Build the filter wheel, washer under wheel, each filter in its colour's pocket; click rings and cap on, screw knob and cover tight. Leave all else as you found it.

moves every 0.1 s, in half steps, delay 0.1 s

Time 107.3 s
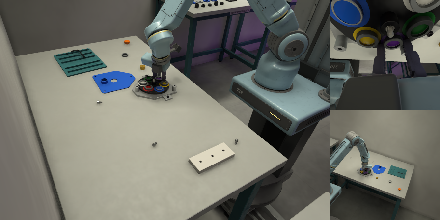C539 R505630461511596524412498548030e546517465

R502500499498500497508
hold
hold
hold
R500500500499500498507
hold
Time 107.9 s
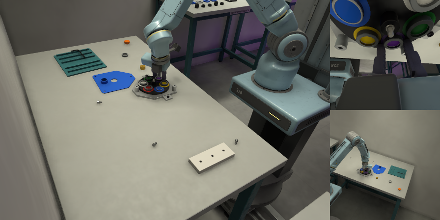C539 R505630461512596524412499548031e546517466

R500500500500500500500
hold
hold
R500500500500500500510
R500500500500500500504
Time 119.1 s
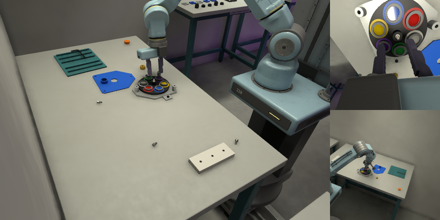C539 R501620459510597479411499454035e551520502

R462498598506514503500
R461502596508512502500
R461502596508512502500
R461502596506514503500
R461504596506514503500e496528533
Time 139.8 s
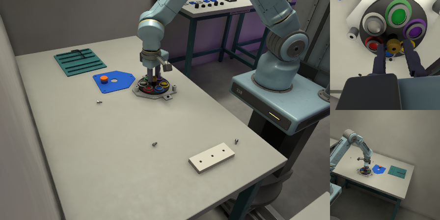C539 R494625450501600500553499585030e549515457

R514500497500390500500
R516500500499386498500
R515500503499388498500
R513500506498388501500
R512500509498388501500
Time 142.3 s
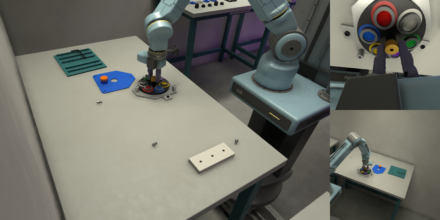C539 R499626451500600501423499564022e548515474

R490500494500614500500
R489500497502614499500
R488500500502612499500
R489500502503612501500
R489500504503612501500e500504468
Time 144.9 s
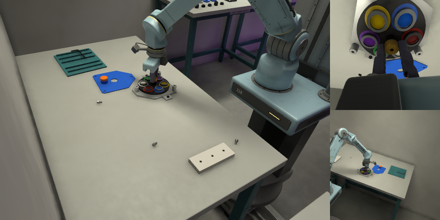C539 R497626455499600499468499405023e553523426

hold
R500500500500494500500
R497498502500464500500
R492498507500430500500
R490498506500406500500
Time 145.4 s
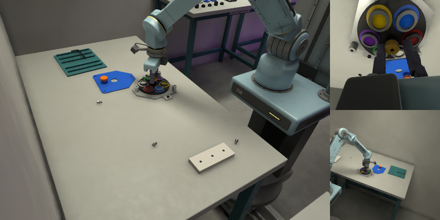C539 R497626456499600499479499402031e553522428

R487498501499394498500
R486498496499390498500
R486500492498388501500e491486553
R490500490498388501500
R491500489500388500500
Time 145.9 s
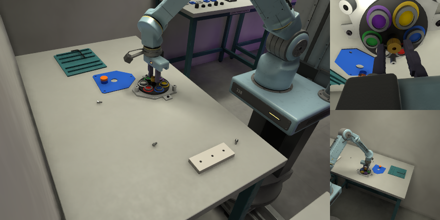C539 R494626455500600499570499428031e550518441

R494500485499388498500
R498500485499388498500
R502500487500388500500
R505500485498388501500
R508500486499388498500
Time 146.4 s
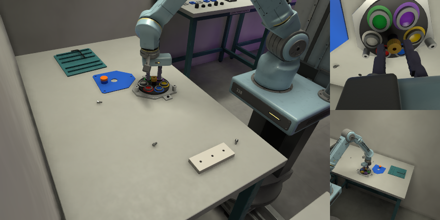C539 R493626452501600500597499526031e549516451

R509500488500388500500
R511500491500388500500
R513500495500388500500
R514500497499388498500e500494544
R515500498497388499500
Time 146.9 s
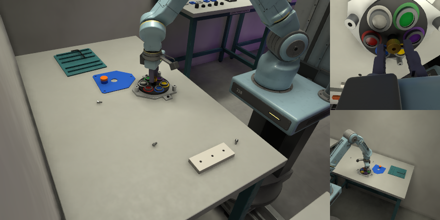C539 R495626449501600501524499597031e549515460

R516500504498388501500
R515500505500388500500
R511500507500386500500
R509500511498388501500
R508500514498388501500
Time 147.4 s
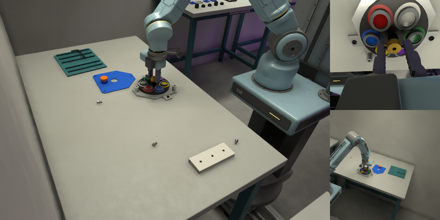C539 R499626450500600502435499576031e549514471

R506500515499390498500
R500502512499400498500
R496502509500416500500
R494502506500450500500
R494502501500482500481
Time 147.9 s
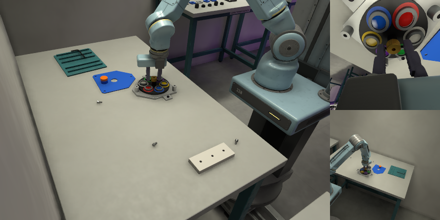C539 R500626453499600501402499479031e548516482

hold
hold
hold
hold
hold
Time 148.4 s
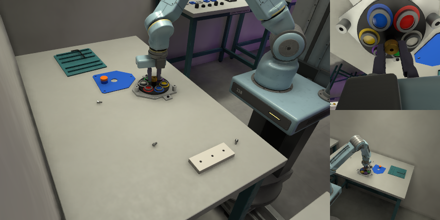C539 R499626453499600501404499471022e548517483

R500500500498506501500
R501500497500536500500
R500500493500570500500
R499500491500594500500
R498500489502608499500e501494462
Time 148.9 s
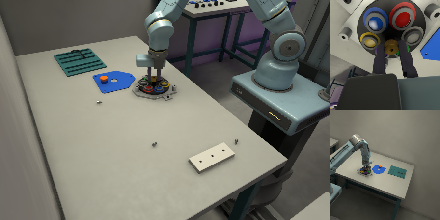C539 R499626453499600501400499498022e548516480

R497500490503612501500
R493500492502612499500
R492500493500612500500
R490500494501614502500
R489500497502614499500
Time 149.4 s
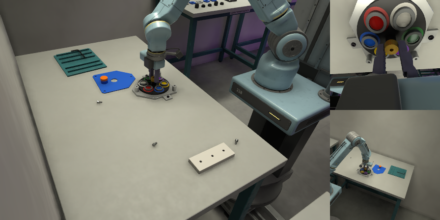C539 R498626450500600501447499585022e548514469

R490500499502612499500
R489500502503612501500
R490500503503610501500
R490500506502612499500
R491500508502612499500
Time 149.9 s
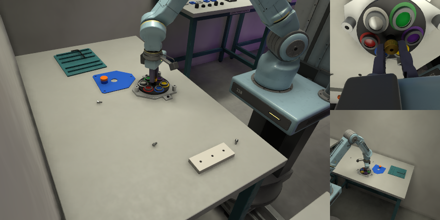C539 R495626450501600500549500587022e549515458

R493500508502614499500e502506467
R494500510502612499500e503506468
R497500511502612499500e502506464
R500500512502612499500e503506461
R502500511502612499500e504508459
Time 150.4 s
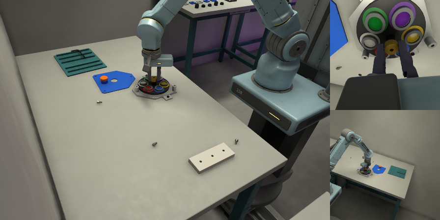C539 R494626452500600498600500510022e549516449

R503500510501612497500e506510458
R507500508501612497500e505512456
R508500507501612497500e506512455
R510500506502612499500e507514452
R511500503502612499500
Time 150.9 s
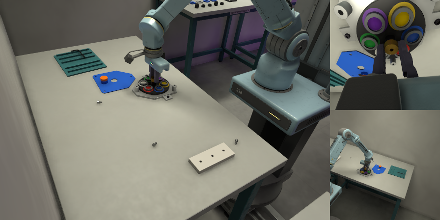C539 R495626455499600499548499412022e551519438

R510500501500600500500
R507500500500584500500
R504500500500550500500
hold
hold
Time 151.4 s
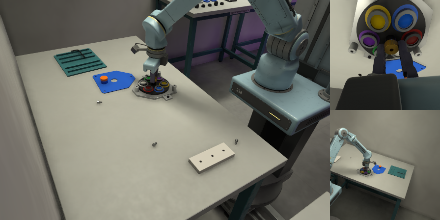C539 R497626455499600499469499405022e553523427

hold
R500500500500500500510
R500500500500500500509
hold
R500500500
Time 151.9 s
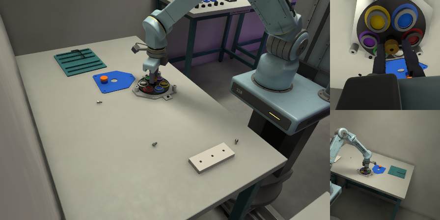C539 R497626455499600499468499405031e553523426

R498500501500480500500
R494498506500446500500
R490498506500418500500
R488498503500400500500
R487498498499390498500
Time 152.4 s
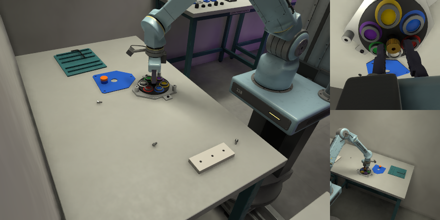C539 R496626456499600499513499401031e552521432

R486498496499386498500
R488500491498386501500e490488552
R491500489498388501500e493490548
R493500488500388500500e493492541
R496500484500388500500
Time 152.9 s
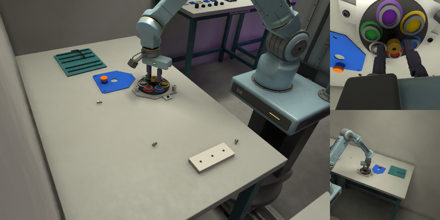C539 R493626454500600499593499463031e550517445

R500500484499388498500
R504500486499388498500
R506500487500388500500
R509500488500388500500
R510500490500388500500
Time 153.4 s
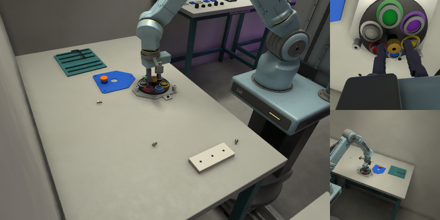C539 R493626450501600500577499563031e548516454

R512500493498388501500
R516500496497386499500
R515500498499388498500
R514500501500388500500
R514500504500388500500e503498545
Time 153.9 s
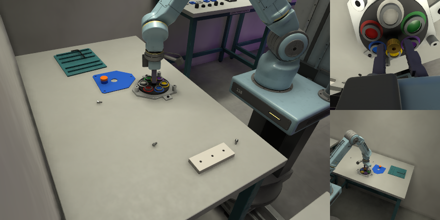C539 R497626449501600501482499598031e549514463

R514500508498388501500
R510500510498388501500
R509498511500388500500
R507500512500388500500
R502502515499394498500
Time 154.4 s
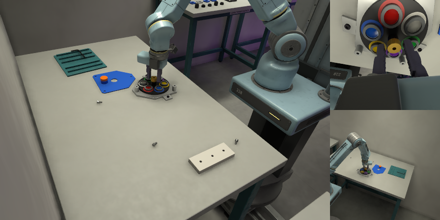C539 R500626451499600501409499542031e549514475

R498502513499404498500
R495502507498432501500
R495502503498468501500
R496502500500492500481
hold
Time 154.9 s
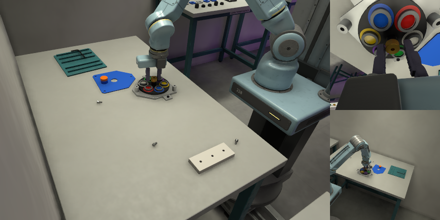C539 R499626453499600500404499471031e548517484

hold
hold
hold
hold
R501500497500520500500
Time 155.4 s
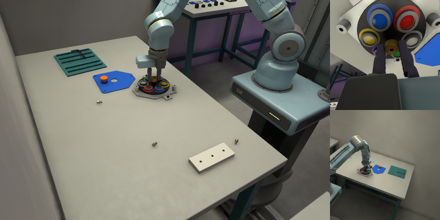C539 R499626453499600501404499472022e548517483

R501500495500554500500
R499500491500582500500
R498500489500600500500
R497500490502610499500
R494502490502614499500e500496461
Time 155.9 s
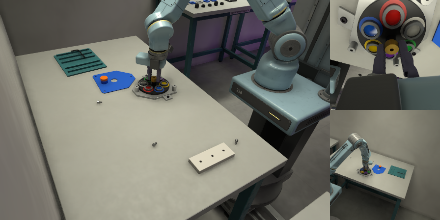C539 R499626452500600501407499537022e548515477

R492502493502612499500
R490502494502612499500
R489502497502612499500
R489502497502614499500
R489502502502612499500
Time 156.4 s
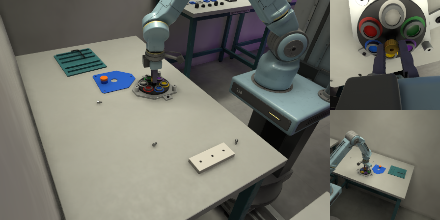C539 R497626450501600500477500597022e548515466

R490502503502610499500
R490502506502612499500
R491502508502614499500
R493502508503614498500
R494502510503612498500e500506468
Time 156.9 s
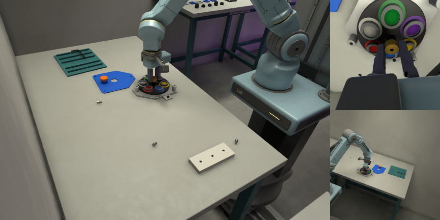C539 R494626451501600499581500559022e549515456

R497502511502612499500e501506469
R500502512501612497500
R502502511501612497500
R504500511502614499500
R505500509502612499500
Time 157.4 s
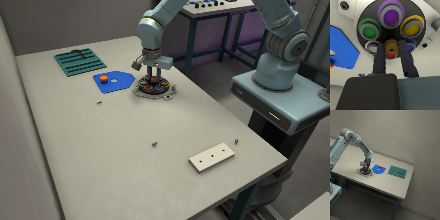C539 R494626454500600499591500458022e550517446

R508500507500612500500
R510500506500610500500
R509500504500610500500
R510500501500606500500e507516457
R509500499500596500500e508516461
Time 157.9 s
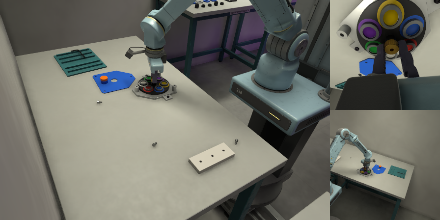C539 R496626455499600499518499402022e552520433

R506500499500566500500e505512469
R502500499500530500500
R500500500
hold
hold
R500500500500500500510
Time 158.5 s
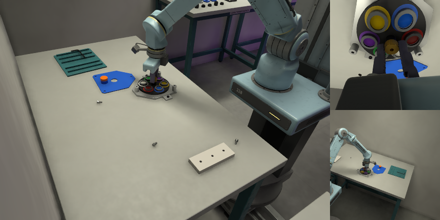C539 R497626455499600499468499405022e553523427

R500500500500500500508
hold
hold
R498500501500480500500
R494498506500446500500
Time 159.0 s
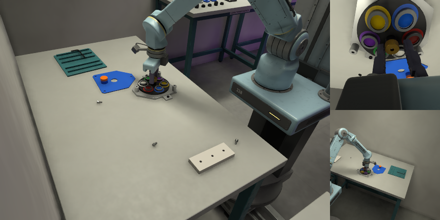C539 R497626455499600499470499405031e553523427

R490498506500416500500
R488498503499398498500
R487498498499390498500
R486500496498388501500
R488500491498388501500
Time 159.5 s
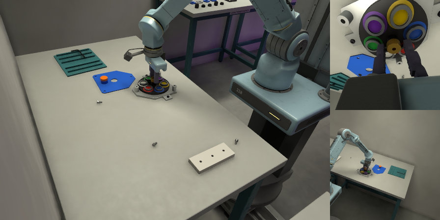C539 R495626456500600499553499415031e551519437

R490500487500388500500e492492546
R494500485500388500500
R496498489500388500500
R499500487499386498500
R503500485499388498500
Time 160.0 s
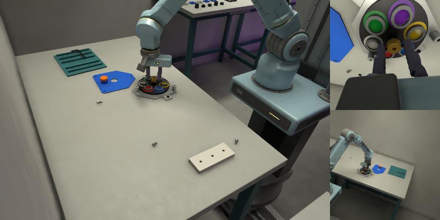C539 R492626453501600499600499505031e549517449

R505500485500388500500
R509500488500388500500
R510500490500388500500
R512500493497390499500
R516500496499388498500
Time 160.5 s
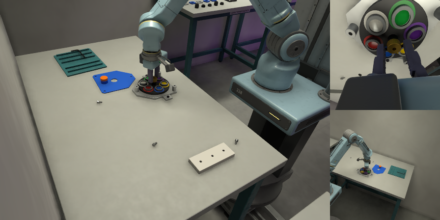C539 R494626449501600501553499585031e549515457

R515500498500386500500
R516500500498388501500
R515500505498390501500e499498547
R512500509500388500500e500500548
R510500510500388500500
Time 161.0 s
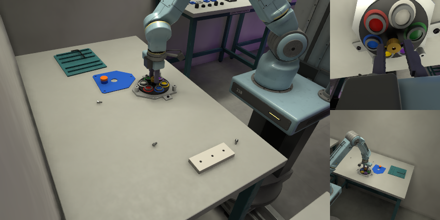C539 R498626450500600501443499582031e549514468

R509500511499386498500
R507500512499388498500
R503502512498394501500
R498502513498404501500
R496502509500432500500
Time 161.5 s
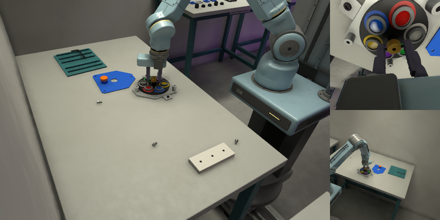C539 R500626453499600501400499493031e548515480

R495502503500468500500
R495502499500494500481
hold
hold
hold
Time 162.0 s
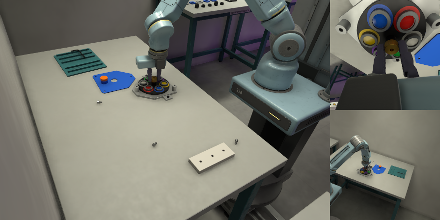C539 R499626453499600501404499471022e547517483

hold
hold
R501500497500520500500
R501500495500554500500
R500500493500584500500
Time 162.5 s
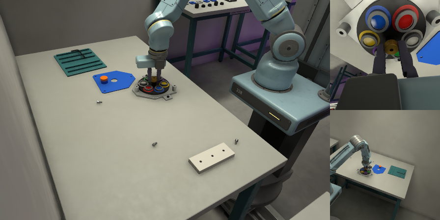C539 R499626453499600501401499483022e547517483

R499500491500602500500
R497500490500612500500
R494500490502616499500
R493500492502616499500e499498462
R492500493503614501500
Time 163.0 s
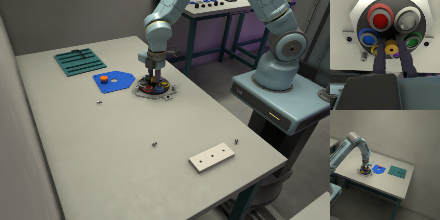C539 R498626451500600501433499574022e548515472

R491500496503614501500
R490500499502614499500
R489502502502614499500
R490502503502614499500
R490502506502616499500
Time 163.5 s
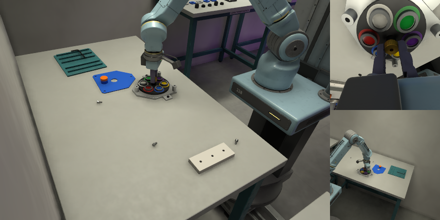C539 R495627450501600500533500594022e548515462

R491500508502616499500
R493500508502614499500
R494500510502614499500
R497500511503614498500e502508467
R500500512503614498500e502508467
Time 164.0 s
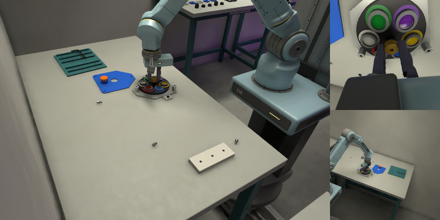C539 R494627452500600499599500514022e549516451

R502500511501614497500e503508461
R503500510501614497500
R505500509502616499500
R509500508500618500500
R510500506500612500500
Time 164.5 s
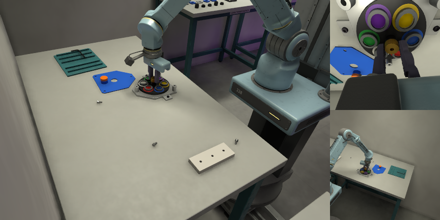C539 R495627455500600499560499420023e550518440

R511502503500598500500
R507502500500572500500
R504502500500536500500
hold
hold
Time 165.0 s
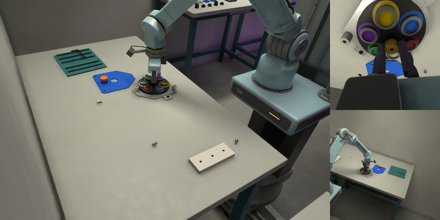C539 R496627455499600499502499400022e552521431

R503502501500518500500
R504502500500536500500
R504502500500544500500e502508483
R503500501500542500500
R502500499499530498500
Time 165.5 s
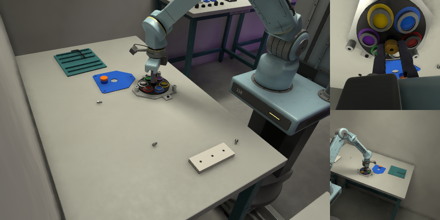C539 R497627455498600499477499403022e553522428

hold
hold
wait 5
R500502500500500500500
R500502500500498500510
R500502500500498500508
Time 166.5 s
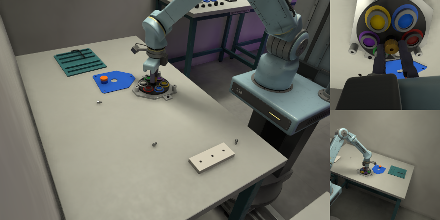C539 R497627455499600499469499405022e553523427

hold
R501500497
hold
R501498502
R503496505
R503488505
R498480504500498500500
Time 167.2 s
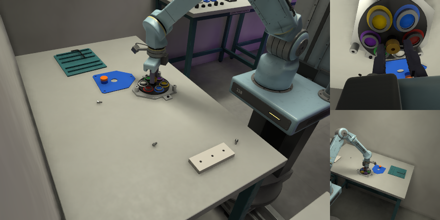C539 R498626456499600499470499405030e553522427

R476474502500486500500
R451474503500472500506
R424480504500456500500
R405488506500442500500
R396496507500436500500
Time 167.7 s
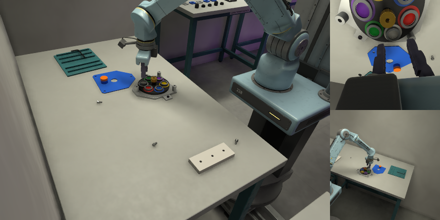C539 R485620457499600499496499400036e550523431

R394500508500434500500
R396504507500436500500
R398508508500438500500
R406514505499442503500
R415520505499450503500
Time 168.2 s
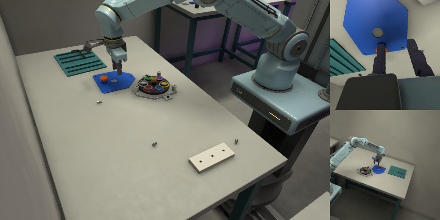C539 R457621459500600500553499415036e533539444

R437522504501462502500
R462522501500476500500
R483512498
hold
hold
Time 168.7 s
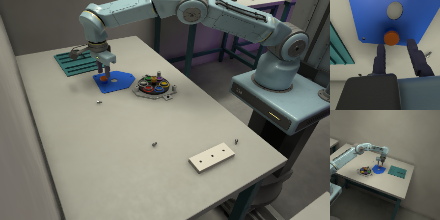C539 R445626459500600500572499431036e524555452

hold
R498508504501500502500
R497516506
R499524505
R498524501
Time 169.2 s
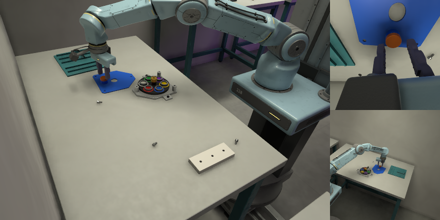C539 R445628460499600500572500431036e524556452

R502522499
R503518498
R503510498
R499504498
hold
